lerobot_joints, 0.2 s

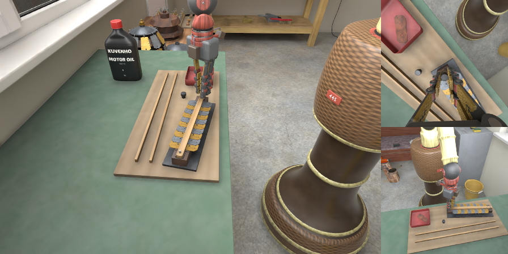R joints 15 31 36 80 0 34 -46, 616 -151 84, 0 0 -100, -51 86 0, 17. Torso joints 324. Camera 824 507 504, -18 -74 -65, -97 26 -2
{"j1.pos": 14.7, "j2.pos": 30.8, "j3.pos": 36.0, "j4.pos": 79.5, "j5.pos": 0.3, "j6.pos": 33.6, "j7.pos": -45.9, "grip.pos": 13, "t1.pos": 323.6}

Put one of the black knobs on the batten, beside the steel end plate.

{"j1.pos": 14.7, "j2.pos": 31.0, "j3.pos": 36.1, "j4.pos": 79.4, "j5.pos": 0.3, "j6.pos": 33.4, "j7.pos": -45.9, "grip.pos": 0, "t1.pos": 323.6}
